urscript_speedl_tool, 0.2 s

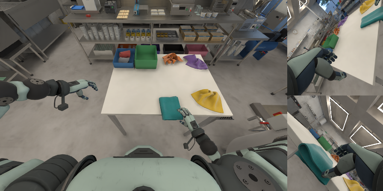R 227 564 226, -25 69 68, -24 -72 65, 70, tips 12 -2 105, 18 80 105, 3 81 105, -10 81 102. L -273 408 287, 10 99 13, -58 17 -80, 50, tips 12 -8 105, 17 -71 105, 3 -70 105, -11 -71 102. Base. Head 0 56. Camera 1411, 0 83 56, 100 0 0

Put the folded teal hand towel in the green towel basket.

speedl(in_tool([0.016, -0.061, 0.043, -0.12, -0.01, 0.00]), a=5) # right
rq_move(35) # right
set_thumb([0.000, 0.000, 0.000]) # right
set_index([0.000, 0.000, 0.000]) # right
set_middle([0.000, 0.000, 0.000]) # right
set_ring([0.000, 0.000, 0.000]) # right
speedl(in_tool([0.000, 0.000, 0.000, 0.00, 0.00, 0.00]), a=5) # left
rq_move(97) # left
set_thumb([0.000, 0.000, 0.000]) # left
set_index([0.000, 0.000, 0.000]) # left
set_middle([0.000, 0.000, 0.000]) # left
set_ring([0.000, 0.000, 0.000]) # left
set_base([0.000, 0.000, 0.00])
set_head([0.00, 0.00])
